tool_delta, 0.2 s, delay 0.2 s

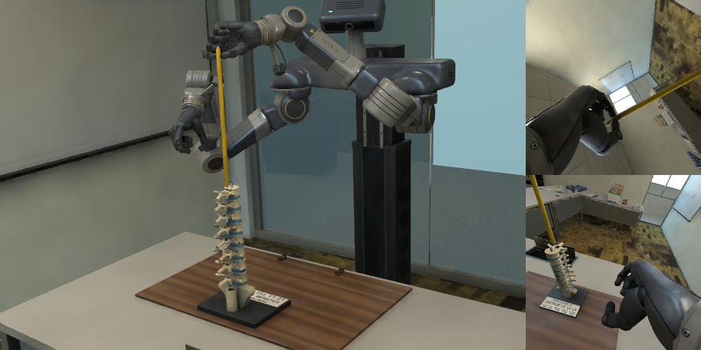R -204 409 1731, 28 90 -33, -68 -6 -73, 20, tips 17 23 107, 17 71 107, 6 44 74, -10 40 66, -21 39 60. L -112 129 1484, -33 17 -93, 94 0 -34, 0, tips 19 -35 106, 20 -54 108, 6 -45 63, -10 -43 57, -22 -42 51. Base. Camera 780, -2 27 96, 100 6 0

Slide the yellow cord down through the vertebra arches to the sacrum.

R500500500500500500501t500500500i500500500m500500500r500500500l500500500 L501496502500500500501t500496498i501505497m500500500r500500500l501501501 B500500500
